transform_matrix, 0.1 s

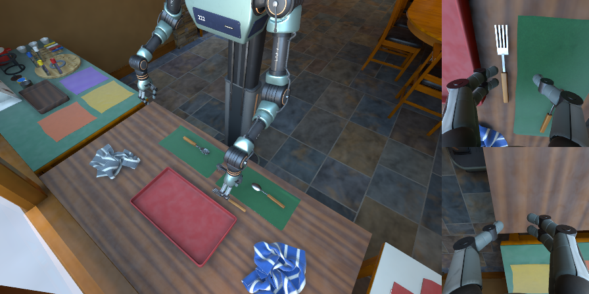R 268 -407 872, 0 0 -100, 100 0 0, 40, tips 0 -29 145, 12 27 147, -12 28 147. L 436 323 831, 6 0 -100, -100 3 -6, 58, tips 0 39 146, 12 -36 146, -12 -36 147. Base. Camera 827 569 1724, -49 -38 -78, -61 79 0
right matrix: -0.003 1.000 0.004 0.268 1.000 0.003 0.004 -0.407 0.004 0.004 -1.000 0.872; gripper: 0.040; thumb: 0.000 -0.029 0.145; index: 0.012 0.027 0.147; middle: -0.012 0.028 0.147
left matrix: -0.029 -0.998 0.058 0.436 -1.000 0.029 -0.001 0.323 -0.001 -0.058 -0.998 0.831; gripper: 0.058; thumb: 0.000 0.039 0.146; index: 0.012 -0.036 0.146; middle: -0.012 -0.036 0.147
base: 0.000 0.000 0.000

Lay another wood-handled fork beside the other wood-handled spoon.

right matrix: -0.003 1.000 0.005 0.267 1.000 0.003 0.004 -0.407 0.004 0.005 -1.000 0.871; thumb: 0.000 -0.028 0.145
left matrix: -0.004 -0.998 0.065 0.447 -1.000 0.004 0.002 0.335 -0.002 -0.065 -0.998 0.830; gripper: 0.050; thumb: 0.000 0.034 0.146; index: 0.012 -0.031 0.146; middle: -0.012 -0.031 0.147
